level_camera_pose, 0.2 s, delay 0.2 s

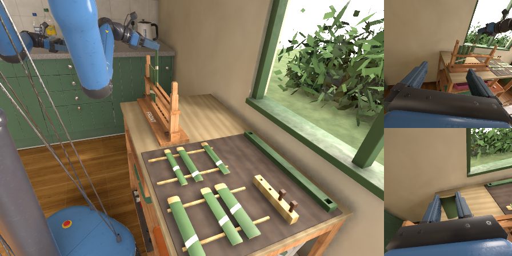R -158 216 1087, 86 33 39, 40 5 -92, 36. L -646 295 1278, 98 14 10, 11 0 -99, 94. Base. Camera 589, 4 52 86, 100 -7 0
R461554522586533539540505408036 L338574569598514510511500401094 B500500500

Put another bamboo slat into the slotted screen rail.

R460564522586534539540504408026
